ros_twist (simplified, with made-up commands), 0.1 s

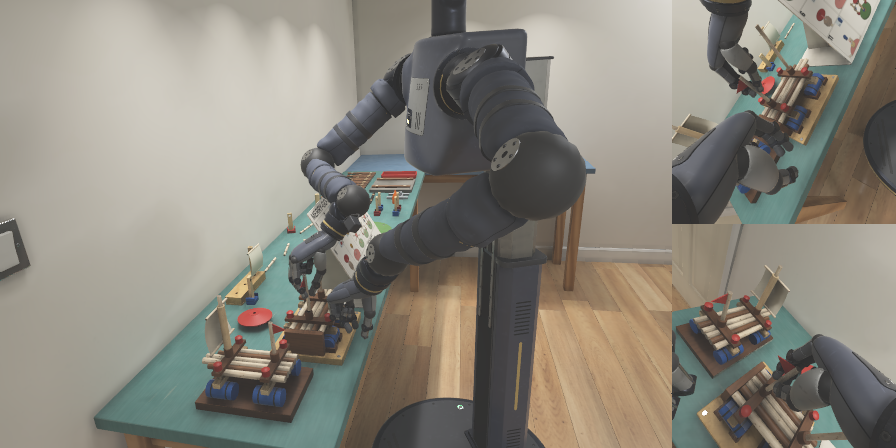R 396 76 151, 7 9 -99, 100 0 7, 0, tips 15 40 124, 24 56 126, 6 52 125, -10 40 64, -22 40 58. L 311 206 122, 0 0 -100, -55 84 0, 20, tips 15 -29 125, 23 -64 125, 7 -65 125, -10 -40 66, -21 -39 60. Base. Camera 429 975 620, -11 -94 -33, -99 14 -7

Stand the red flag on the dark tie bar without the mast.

right_twist: {linear: {x: 0.007, y: -0.005, z: -0.011}, angular: {x: 0.00, y: 0.00, z: 0.00}}
right_gripper: {position: 0.000}
right_thumb: {thumb_x: 0.000, thumb_y: 0.000, thumb_z: 0.000}
right_index: {index_x: 0.000, index_y: 0.000, index_z: 0.000}
right_middle: {middle_x: 0.000, middle_y: 0.000, middle_z: 0.000}
right_ring: {ring_x: 0.000, ring_y: 0.000, ring_z: 0.000}
right_little: {little_x: 0.000, little_y: 0.000, little_z: 0.000}
left_twist: {linear: {x: 0.000, y: 0.000, z: 0.000}, angular: {x: 0.00, y: 0.00, z: 0.00}}
left_gripper: {position: 0.020}
left_thumb: {thumb_x: 0.000, thumb_y: 0.000, thumb_z: 0.000}
left_index: {index_x: 0.000, index_y: 0.000, index_z: 0.000}
left_middle: {middle_x: 0.000, middle_y: 0.000, middle_z: 0.000}
left_ring: {ring_x: 0.000, ring_y: 0.000, ring_z: 0.000}
left_little: {little_x: 0.000, little_y: 0.000, little_z: 0.000}
cmd_vel: {linear: {x: 0.000, y: 0.000}, angular: {z: 0.00}}
